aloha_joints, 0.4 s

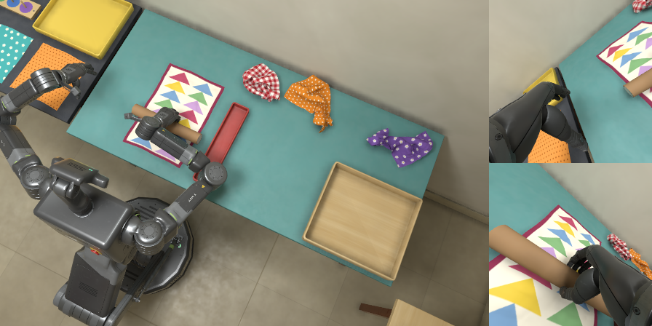R joints 79 17 -71 108 37 -101 76, 509 1 45, 0 0 -100, 100 -1 0, 42, tips 15 17 124, 21 74 125, 4 75 125, -13 74 121, -28 71 109. L joints 81 66 -40 119 72 -97 42, 474 316 194, 0 0 -100, -100 0 0, 96, tips 15 12 123, 21 -106 124, 4 -106 125, -13 -107 122, -28 -104 102. Torso joints 186. Base. Camera 71 -559 1626, 25 11 -96, 43 -90 1
[1.408, 1.156, -0.697, 2.073, 1.249, -1.689, 0.738, 1.00, 0.015, 0.012, 0.123, 0.021, -0.106, 0.124, 0.004, -0.106, 0.125, -0.013, -0.107, 0.122, -0.028, -0.104, 0.102, 1.385, 0.300, -1.239, 1.877, 0.652, -1.763, 1.322, 0.44, 0.015, 0.017, 0.124, 0.021, 0.074, 0.125, 0.004, 0.075, 0.125, -0.013, 0.074, 0.121, -0.028, 0.071, 0.109, 0.186, 0.000, 0.000, 0.000]

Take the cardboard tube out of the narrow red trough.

[1.408, 1.155, -0.697, 2.073, 1.249, -1.689, 0.738, 1.00, 0.015, 0.012, 0.123, 0.021, -0.106, 0.124, 0.004, -0.106, 0.125, -0.013, -0.107, 0.122, -0.028, -0.104, 0.102, 1.373, 0.301, -1.248, 1.874, 0.639, -1.752, 1.324, 0.29, 0.015, 0.030, 0.122, 0.021, 0.067, 0.124, 0.004, 0.072, 0.125, -0.013, 0.073, 0.121, -0.028, 0.071, 0.109, 0.186, 0.000, 0.000, 0.000]
